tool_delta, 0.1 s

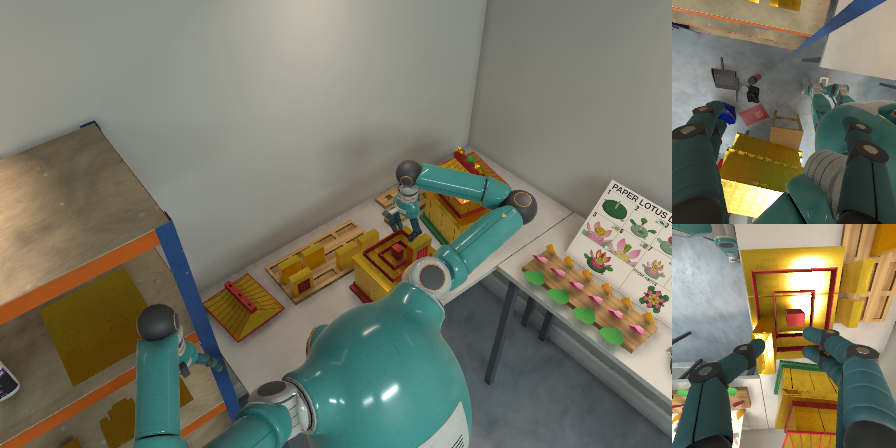R 140 1232 1183, -2 100 2, -60 -3 80, 41, tips 0 -29 145, 12 28 147, -12 28 147. L -366 1068 593, 0 100 0, 73 0 68, 126, tips 0 75 145, 12 -74 147, -12 -74 147. Base. Camera 2268, -4 71 71, 100 5 0

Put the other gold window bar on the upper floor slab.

R538531518500500501501t500500500i500500500m500501500 L500500500 B500500500
